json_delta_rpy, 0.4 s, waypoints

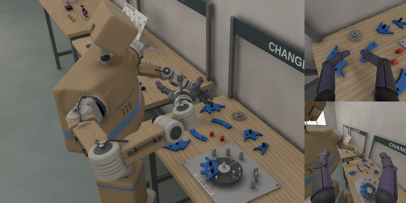R 320 -85 638, -29 95 -7, 96 29 2, 126, tips 0 -74 146, 0 74 147. L 336 594 117, 77 16 -62, 21 -98 1, 26, tips 0 21 145, 0 -21 146. Base. Camera 601 -1279 1365, -26 80 -55, 96 26 -7

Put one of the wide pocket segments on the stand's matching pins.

{"right": {"position": {"x": 0.5, "y": 1.0, "z": 0.0}, "rotation": {"roll": 0.0, "pitch": -0.1, "yaw": 0.0}}, "left": {"position": {"x": -11.2, "y": 88.8, "z": -49.4}, "rotation": {"roll": 0.2, "pitch": -1.0, "yaw": 3.3}, "thumb": {"thumb_x": 0.0, "thumb_y": -0.1, "thumb_z": 0.0}, "index": {"index_x": 0.0, "index_y": -0.1, "index_z": -0.1}}}
